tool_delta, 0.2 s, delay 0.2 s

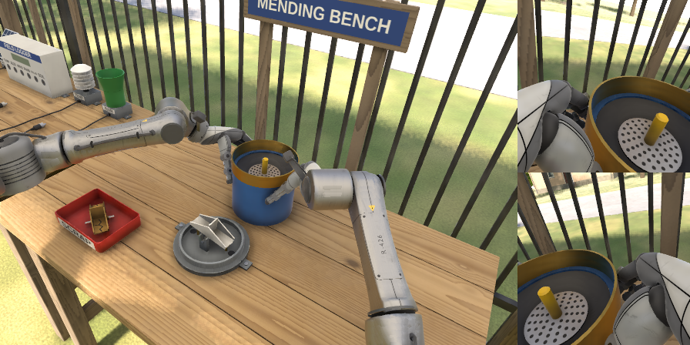R 88 544 693, -56 71 43, 62 0 79, 104, tips 8 -16 131, 24 117 133, 6 113 135, -11 113 131. L 0 545 762, 55 71 -44, -62 0 -79, 104, tips 8 16 131, 23 -118 133, 7 -113 136, -12 -113 132. Base. Camera 640, 3 59 80, 100 -5 0

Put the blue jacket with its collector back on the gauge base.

R506499504500500500499t502509503i502492503m500500500r500500500 L507500506500500500499t502489504i503509504m500501500r500500500 B500500500
